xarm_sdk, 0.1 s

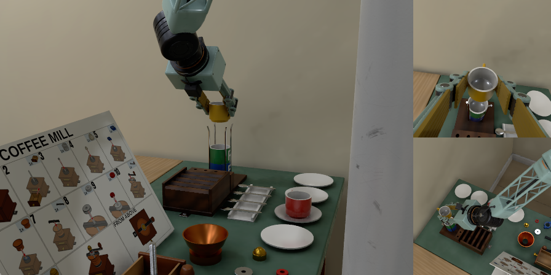R 1042 361 222, 77 -22 -61, -27 -96 0, 59. Base. Camera -204 278 454, 96 9 -25, 9 -100 -1
arm.set_servo_cartesian([1041.9, 361.2, 222.1, -179.8, -52.8, -16.1])
arm.set_gripper_position(283)
base.move(0.0, 0.0, 0.0)

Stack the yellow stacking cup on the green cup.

arm.set_servo_cartesian([1041.9, 361.2, 214.0, -179.8, -52.8, -16.1])
arm.set_gripper_position(247)
base.move(-0.1, 0.0, 0.0)
